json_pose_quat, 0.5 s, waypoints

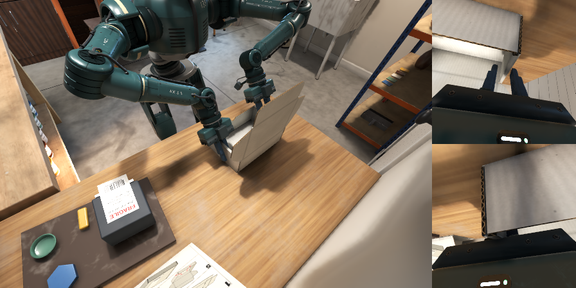R 502 -159 28, 60 -1 -80, 3 100 0, 9. L 490 63 73, 61 -3 -79, 4 100 0, 28. Base. Camera 763 -486 610, -43 45 -78, 67 74 5
{"right": {"position": [0.502, -0.159, 0.028], "rotation": [0.314, 0.014, 0.949, -0.003], "gripper": 0.009}, "left": {"position": [0.490, 0.063, 0.073], "rotation": [0.323, 0.018, 0.946, -0.007], "gripper": 0.028}, "base": [0.000, 0.000, 0.000]}

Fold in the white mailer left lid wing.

{"right": {"position": [0.504, -0.161, 0.020], "rotation": [0.327, 0.018, 0.945, -0.004], "gripper": 0.007}, "left": {"position": [0.483, 0.090, 0.103], "rotation": [0.297, -0.012, 0.945, -0.136], "gripper": 0.014}}
